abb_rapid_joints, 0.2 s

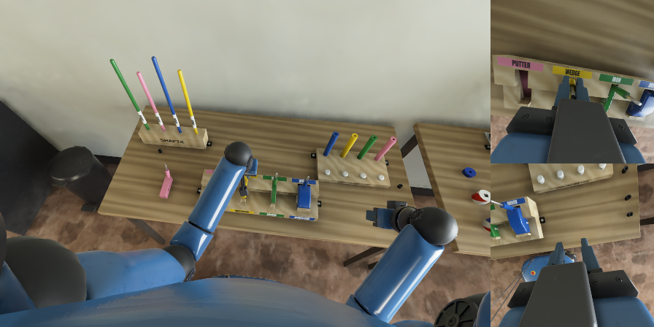R joints 33 -13 133 13 -100 -29, 378 -350 188, 41 1 -91, 1 -100 0, 34. L joints -21 9 96 -3 -89 21, 523 58 103, 28 -4 -96, -1 -100 5, 14. Torso joints 641. Base. Camera 98 7 872, 52 6 -85, 11 -99 0
T_ROB_R: MoveAbsJ [33.2,-13.0,133.4,13.4,-99.8,-28.8], vmax, fine, tool0;
T_ROB_R: g_MoveTo 34.2;
T_ROB_L: MoveAbsJ [-21.2,8.8,95.8,-3.3,-88.7,20.8], vmax, fine, tool0;
T_ROB_L: g_MoveTo 13.9;
Set_torso [641.4];
Set_base [0.0,0.0,0.0];

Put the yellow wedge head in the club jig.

T_ROB_R: MoveAbsJ [33.2,-13.0,133.4,13.3,-99.8,-28.7], vmax, fine, tool0;
T_ROB_L: MoveAbsJ [-21.9,8.3,96.2,-4.7,-87.9,20.2], vmax, fine, tool0;
T_ROB_L: g_MoveTo 0.0;
Set_base [0.2,0.0,0.0];
